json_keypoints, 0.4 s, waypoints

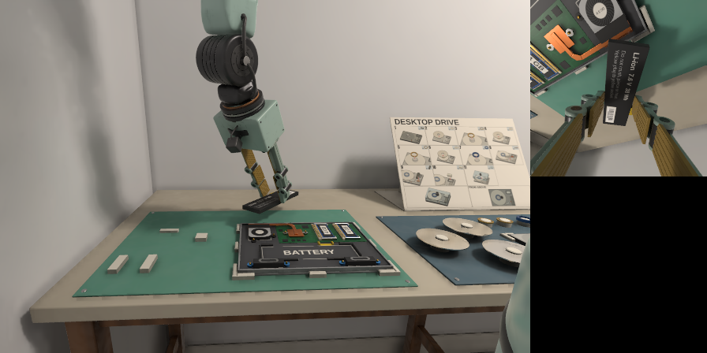R 231 -613 79, -30 -41 -86, 78 -62 2, 51. Base. Camera 299 57 288, -7 -97 -25, -100 7 1
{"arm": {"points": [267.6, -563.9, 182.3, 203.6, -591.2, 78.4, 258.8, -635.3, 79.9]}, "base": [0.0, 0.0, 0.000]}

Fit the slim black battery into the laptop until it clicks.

{"arm": {"points": [258.9, -484.8, 180.8, 189.9, -482.0, 77.9, 214.7, -538.6, 78.3]}, "base": [-0.1, 0.1, 0.000]}
